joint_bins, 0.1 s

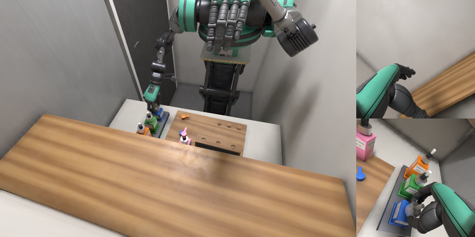R joints -16 37 5 128 19 -73 32, 390 -317 115, 0 0 -100, 98 -22 0, 29, tips 15 25 124, 24 69 125, 6 69 125, -10 41 58, -22 41 53. L joints 96 8 -48 83 25 -96 46, 581 2 625, 50 0 -87, -87 0 -50, 96, tips 15 12 123, 21 -106 124, 4 -106 125, -13 -107 122, -28 -104 102. Torso joints 354. Base. Camera 980 46 855, -57 -23 -78, -28 96 -8

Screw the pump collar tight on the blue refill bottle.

138 115 119 125 102 107 152 37 128 128 128 128 128 128 128 128 128 128 129 127 128 129 127 128 128 128 128 128 128 128 255 128 128 128 128 128 128 128 128 128 128 128 128 128 128 128 128 128 128 128
